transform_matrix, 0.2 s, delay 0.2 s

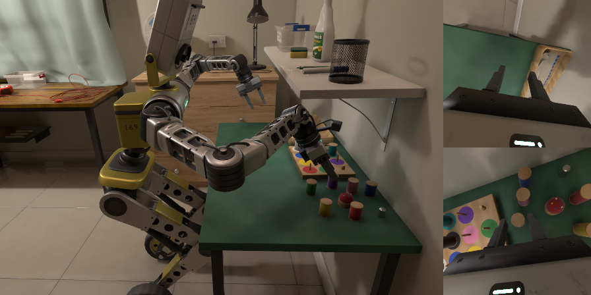R 566 -257 774, 57 -7 -82, -13 -99 0, 42. L 408 294 830, 42 -3 -91, 90 -6 42, 49. Base. Camera 246 -1012 1212, -1 91 -42, 100 0 -3
right matrix: 0.810 -0.132 0.571 0.566 -0.109 -0.991 -0.074 -0.257 0.576 -0.002 -0.818 0.774; gripper: 0.042
left matrix: 0.066 0.904 0.422 0.408 0.998 -0.060 -0.027 0.294 0.001 0.423 -0.906 0.830; gripper: 0.049
base: 0.000 0.000 0.000

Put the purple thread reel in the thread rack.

right matrix: 0.810 -0.137 0.571 0.576 -0.112 -0.991 -0.078 -0.260 0.576 0.000 -0.817 0.747
left matrix: 0.065 0.904 0.422 0.408 0.998 -0.060 -0.027 0.294 0.001 0.422 -0.906 0.830
